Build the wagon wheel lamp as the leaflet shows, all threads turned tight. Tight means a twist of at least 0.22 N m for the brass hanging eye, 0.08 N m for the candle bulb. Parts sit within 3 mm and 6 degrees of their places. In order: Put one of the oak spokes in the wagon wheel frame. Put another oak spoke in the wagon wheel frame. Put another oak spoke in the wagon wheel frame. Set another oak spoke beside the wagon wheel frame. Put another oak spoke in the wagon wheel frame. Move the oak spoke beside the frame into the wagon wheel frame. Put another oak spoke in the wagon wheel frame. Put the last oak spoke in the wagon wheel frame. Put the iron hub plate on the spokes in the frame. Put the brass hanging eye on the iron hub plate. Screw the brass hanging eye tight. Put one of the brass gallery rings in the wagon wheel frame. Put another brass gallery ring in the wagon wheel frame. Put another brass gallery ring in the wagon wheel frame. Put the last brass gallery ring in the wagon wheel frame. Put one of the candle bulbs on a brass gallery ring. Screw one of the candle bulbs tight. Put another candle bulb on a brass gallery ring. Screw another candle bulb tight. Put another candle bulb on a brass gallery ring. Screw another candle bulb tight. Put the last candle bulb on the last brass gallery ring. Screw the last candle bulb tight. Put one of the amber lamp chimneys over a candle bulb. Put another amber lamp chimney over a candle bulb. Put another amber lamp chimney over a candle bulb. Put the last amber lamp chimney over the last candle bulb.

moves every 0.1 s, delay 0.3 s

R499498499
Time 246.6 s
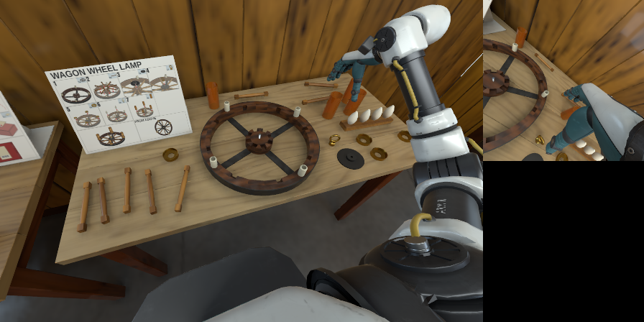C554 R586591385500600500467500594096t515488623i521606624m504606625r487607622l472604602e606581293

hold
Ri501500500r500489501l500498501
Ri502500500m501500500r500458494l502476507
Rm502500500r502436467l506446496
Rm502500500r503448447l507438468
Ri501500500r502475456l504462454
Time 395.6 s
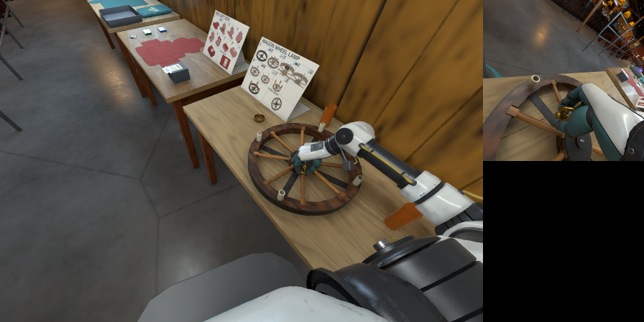C552 R563649352500600500404500527017t516531624i521562626m504563626r488556622l472558609e613592274

hold
hold
R503499512500507500500
R508501526500515500500
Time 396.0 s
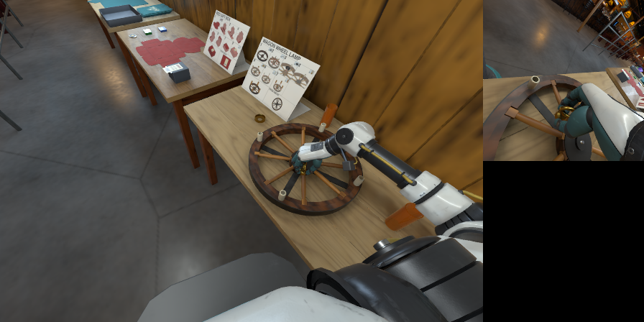C552 R563650352500600500404500527017t516531624i521562626m504563626r488556622l472558609e613592274

R512502537500524500500t500515495i499489496
R514503541500529500500
R514504541501531500500
R513506538501529499500
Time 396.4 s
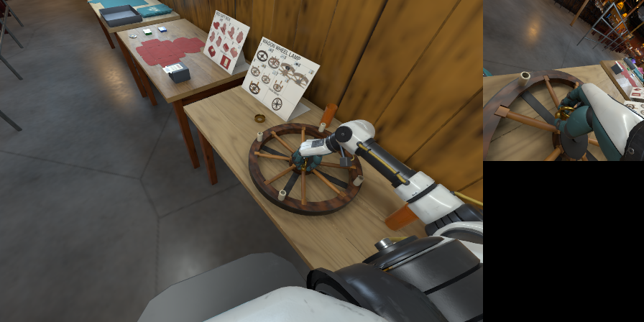C552 R565650359500600500408500539017t516531624i521562626m504563626r488556622l472558609e611595275

R509510530501523499500
R506512520500516499500
R503509510500509500500
hold
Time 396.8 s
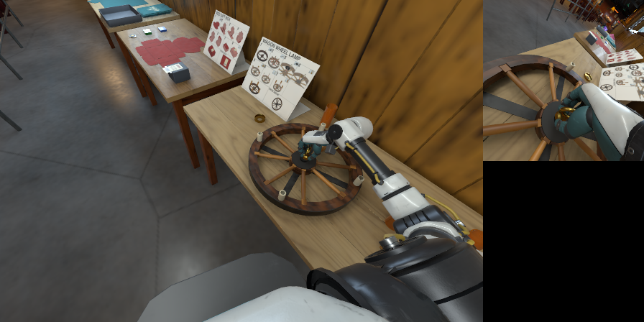C552 R572654376500600500433500574017t515530624i521561625m504562625r488556622l472558609e599606280

R500499499501501499500
hold
hold
hold
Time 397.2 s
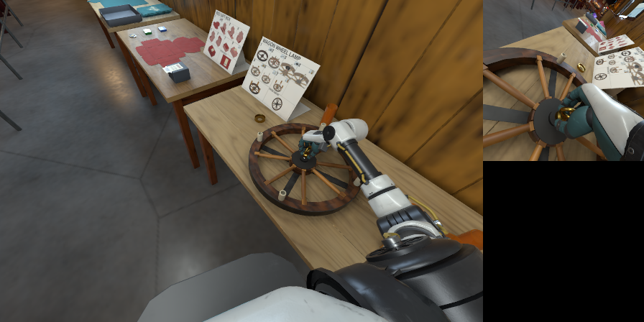C552 R573656378500600500439500579017t515530624i521561625m504562625r488556622l472558609e596609281

R498499499501500500500
R498500499503500500500
R498501498503500500500
R499502498
R499504499
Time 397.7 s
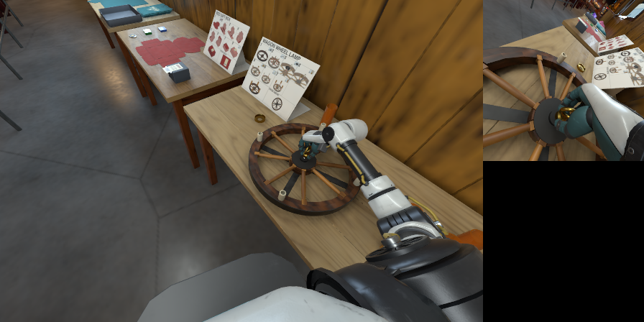C552 R573657378500600500439500580017t515530624i521561625m504562625r488556622l472558609e596609280

R499505499t501516495i500491497
hold
R499498499
hold
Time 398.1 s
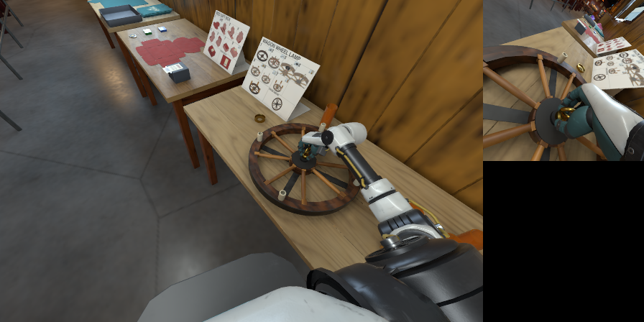C552 R572658378500600503439498579016t515530624i521561625m504563626r488556622l472558609e596609279

hold
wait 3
R500498500500509501500
R500498500500519501500
R499498500500531501500
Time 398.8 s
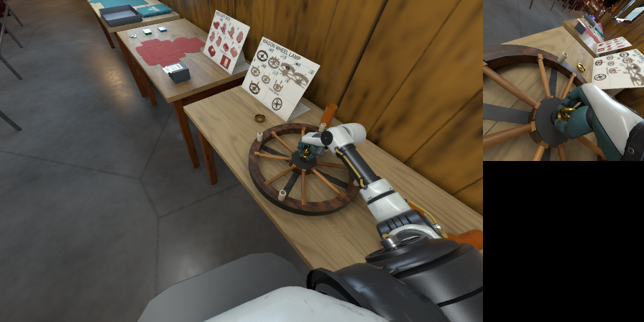C552 R572659378500600503439498580016t515530624i522561625m504563626r488556622l472558609e596610279

R499499500500539501500
R500499501500546501500
R500499501500552501500m501492496
R501499501500556501500
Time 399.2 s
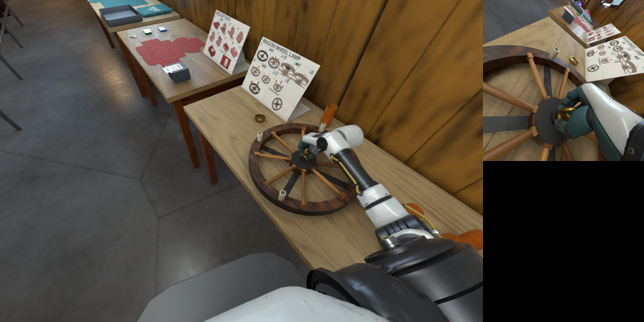C552 R572659379500600503466497594016t515530624i522561625m504563626r488556622l472558609e592615275

R501499501500557501500
R502498501500558501500
R502498500500557501500
R502498500500557500500
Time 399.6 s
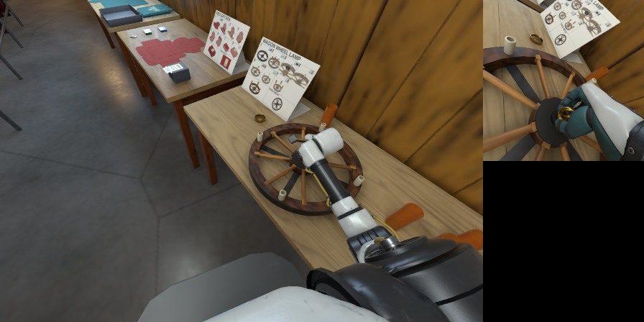C552 R573659379499600503536498593016t515530624i522561625m505563625r488556622l472558609e574624277

R502498500499557500500
R502498499500557501500t502517495m500493498
R502498498500557501500
R502498498500544501500
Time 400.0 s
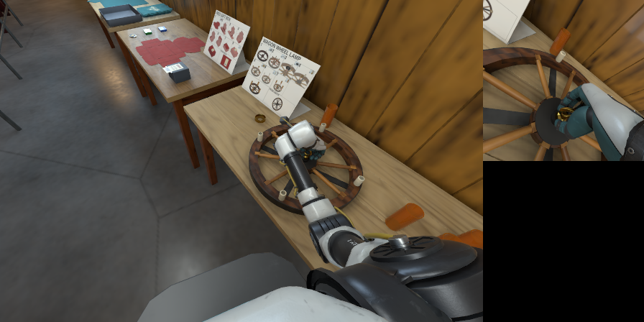C552 R573659380499600503591499540016t515530624i522560625m505562625r488556622l472558609e555622290

R501498498500524500500
hold
hold
hold
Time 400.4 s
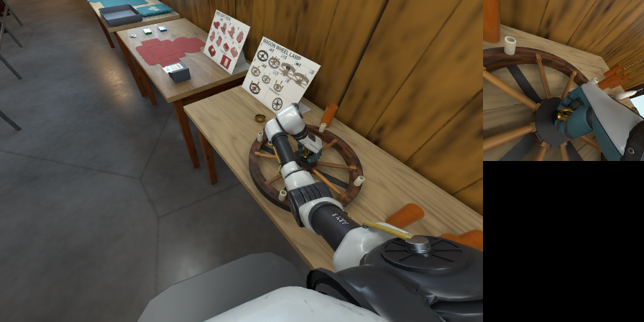C552 R574659379500600503597501474016t515530624i522560625m505562625r488556622l472558609e548612304

Rt501509498i499497499m500497499
Rt499500500i500499500m500501500
Rt500498500i500502500m500502500r500502500l500502500
Rt500496500i500504500m500504500r500505500l500505500
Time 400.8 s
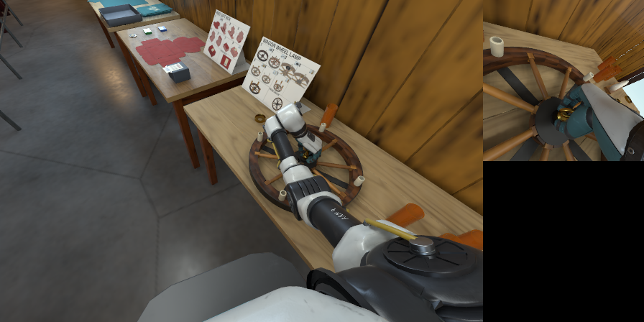C552 R574659379500600503596501471017t515529624i521560625m505562625r488556622l472558609e547612304

Rt500491500i500513500m500510500r500516500l500516500
Rt500486499i500516500m500513500l499516501
Rt500491500i500512500l500513501
Rt500496500r500509500l501509500
Rt500501500
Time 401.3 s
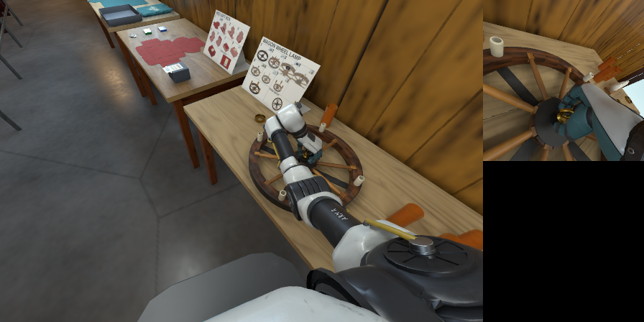C552 R574659379500600503596501471037t515520625i522572625m505572625r487569622l472571609e547612304

hold
R499492499499500500500
R499480499497500500500
R504476502497498500500
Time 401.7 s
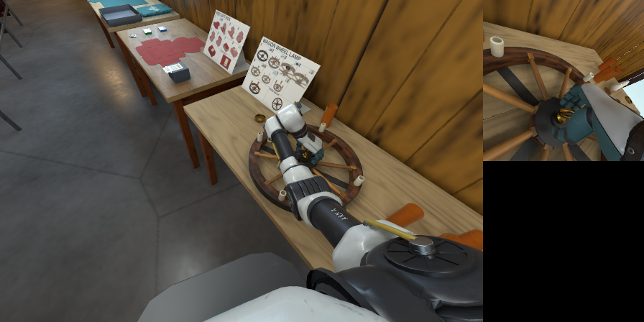C552 R574659379500600503596501471046t515516624i522577625m505577625r487577622l472580610e547612304

R511485505498494500500
R516494506500491500500
R517498504500490500500
R514498501500489500500
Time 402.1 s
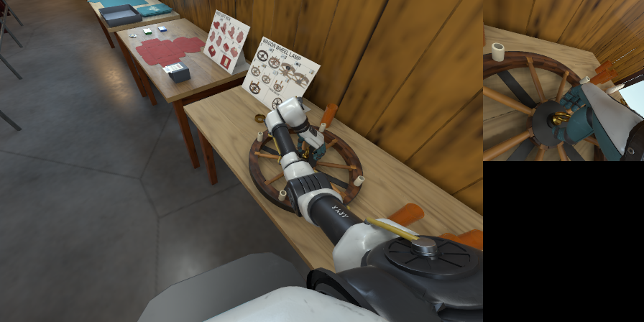C552 R576653380500600500597500474046t515516624i522577625m505577625r487578622l473580609e549610306

R513498500500489500500
R511498497500490500500
R511498495500490500500t501505500
R509498492501489500500t501506500
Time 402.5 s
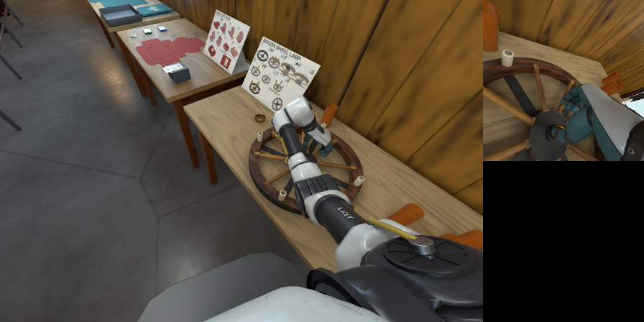C552 R581653382500600500599500487049t514513624i522577625m505577625r487578622l473580609e552611305

R506499490501489500500t500507500
R502499489500489500500t498507500
R498500487499489499500t494506499
R493501488499489499500t493502499
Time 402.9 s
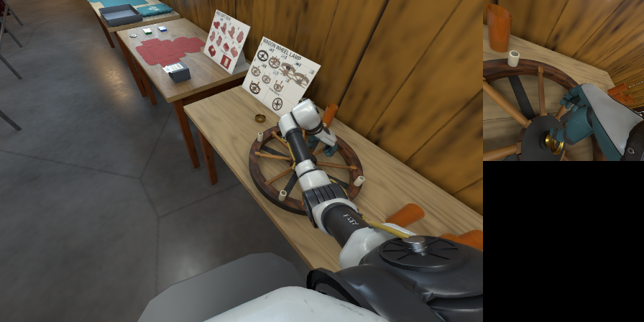C552 R585652380500600500600500502048t519513625i522577625m505577625r487578622l473580609e558614300

R489502490500489500500t492498499
R486502494500489500500t494495500
R485501497500489500500t496493501
R485500501500489500500t499492501
